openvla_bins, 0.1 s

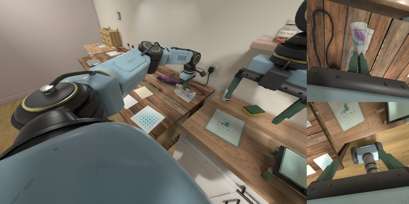R 277 9 291, 0 73 68, 58 55 -60, 110. L 222 -100 715, 3 72 70, -77 46 -44, 4. Camera 492, 0 -73 -68

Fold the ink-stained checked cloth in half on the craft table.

128 128 128 128 128 128 255 120 132 122 131 130 126 0
